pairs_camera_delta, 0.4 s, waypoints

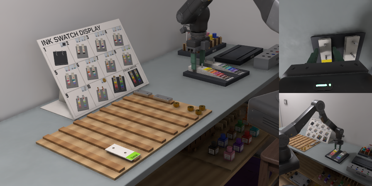R 257 -123 1668, 5 93 37, 70 -30 65, 49. Base. Camera 566, -4 -93 -37

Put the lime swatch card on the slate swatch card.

position x=+0 y=-2 z=-1 rotation rx=+0.0 ry=-0.1 rz=+0.0 grip=-2 | base forward=+0 left=-1 turn_left=+0.0
